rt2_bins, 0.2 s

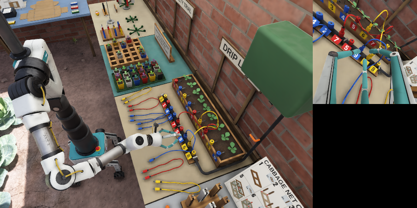R 680 -306 119, 83 23 -50, 33 -94 11, 33, tips 0 -23 199, 20 11 199, -20 11 199. Base. Camera 469 -840 1156, 10 61 -79, 98 -18 -1

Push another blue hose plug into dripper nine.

0 111 120 131 123 156 123 206 128 128 128 128 128 128 128 128 128 128 128 128
